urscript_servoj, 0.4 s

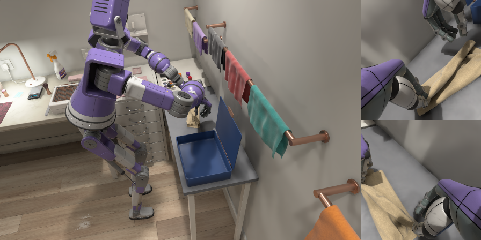R joints 90 23 -98 89 54 -61 64, 469 0 799, -34 0 -94, 91 25 -33, 18, tips 15 30 124, 21 63 126, 4 64 126, -13 64 122. L joints 56 54 -72 111 20 -49 54, 438 162 775, 0 -1 -100, -95 31 0, 0, tips 14 -40 125, 21 -52 126, 4 -49 125, -13 -47 122. Torso joints 460. Base. Camera 232 -1137 1757, 8 75 -65, 99 -16 -6
servoj([1.5665, 0.4034, -1.7106, 1.5580, 0.9478, -1.0607, 1.1110]) # right
rq_move(206) # right
set_thumb([0.015, 0.030, 0.124]) # right
set_index([0.021, 0.063, 0.126]) # right
set_middle([0.004, 0.064, 0.126]) # right
set_ring([-0.013, 0.064, 0.122]) # right
servoj([0.9823, 0.9406, -1.2487, 1.9428, 0.3488, -0.8585, 0.9432]) # left
rq_move(255) # left
set_thumb([0.014, -0.040, 0.125]) # left
set_index([0.021, -0.052, 0.126]) # left
set_middle([0.004, -0.049, 0.125]) # left
set_ring([-0.013, -0.047, 0.122]) # left
set_torso([0.460])
set_base([0.000, 0.000, 0.0000])

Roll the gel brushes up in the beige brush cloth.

rq_move(207) # right
set_thumb([0.015, 0.029, 0.124]) # right
set_middle([0.004, 0.065, 0.125]) # right
set_thumb([0.015, -0.049, 0.123]) # left
set_index([0.020, -0.045, 0.124]) # left
set_middle([0.004, -0.047, 0.125]) # left
